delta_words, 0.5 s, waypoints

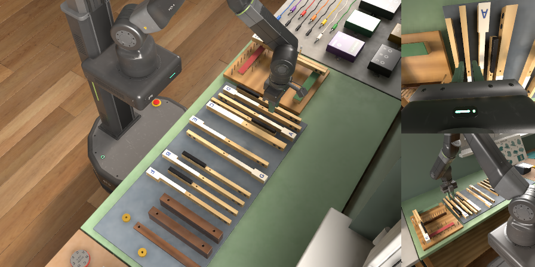R 245 1191 916, -1 100 0, -59 -1 -81, 19. Base. Camera 1258, -1 83 56, 100 1 0

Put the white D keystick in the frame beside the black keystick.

R down 34 away 1 tipaway 0 B500500500
